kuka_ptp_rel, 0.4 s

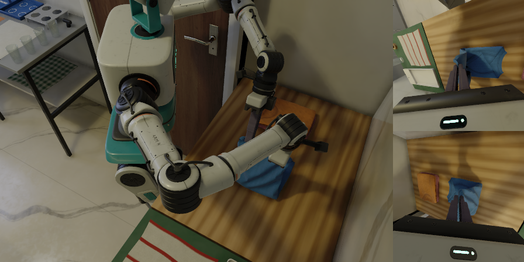R joints 119 67 -118 105 -67 66 65, 479 -270 210, 19 37 -91, -51 -76 -41, 6. L joints 110 -10 -107 72 132 -62 37, 386 -199 206, -16 -34 -93, 51 78 -37, 4. Torso joints 376. Base. Camera 202 -842 1013, 1 64 -77, 100 -2 -1

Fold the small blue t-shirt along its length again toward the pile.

R: PTP_REL {A1 0.72, A2 3.05, A3 0.00, A4 1.39, A5 -1.05, A6 1.05, A7 0.36}
R: GRIP(7.4)
L: PTP_REL {A1 -0.55, A2 -1.58, A3 0.74, A4 -1.37, A5 -0.23, A6 -0.40, A7 -0.75}
L: GRIP(2.7)
SET_base({forward 0.0, left 0.0, turn_left 1.17})
